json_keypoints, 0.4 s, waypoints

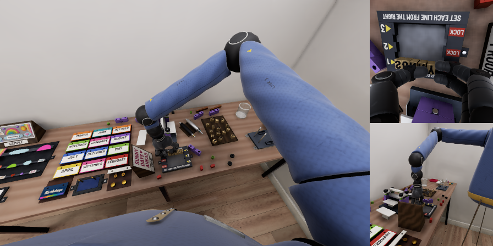R 501 186 36, 7 -16 -98, -39 91 -18, 11, tips 0 -18 158, 15 16 160, -15 16 160. Base. Camera 135 13 762, 66 12 -75, 18 -98 0
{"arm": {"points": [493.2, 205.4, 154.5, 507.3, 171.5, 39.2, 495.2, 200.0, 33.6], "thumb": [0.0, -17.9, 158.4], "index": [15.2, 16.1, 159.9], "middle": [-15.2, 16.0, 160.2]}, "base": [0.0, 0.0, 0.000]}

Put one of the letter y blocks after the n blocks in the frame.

{"arm": {"points": [494.2, 203.5, 153.9, 506.2, 174.9, 37.6, 498.5, 193.1, 34.1], "thumb": [0.0, -15.9, 157.4], "index": [15.2, 15.1, 159.9], "middle": [-15.2, 13.7, 158.9]}}
